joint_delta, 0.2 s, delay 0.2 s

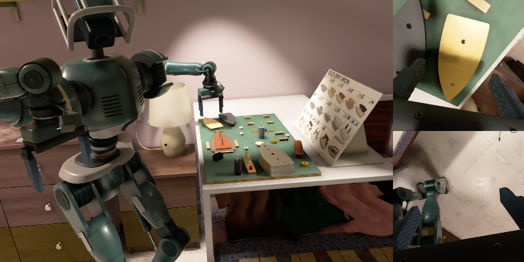R joints 10 107 11 123 -65 97 -145, 307 -370 275, 0 0 -100, 0 -100 0, 110. L joints 98 142 -101 121 -98 88 -56, 96 559 85, 0 0 -100, -58 -81 0, 90. Torso joints 386. Base. Camera 901 -714 603, -53 76 -38, 83 56 -6

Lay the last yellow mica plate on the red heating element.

L502499469494484475500487 B500500500
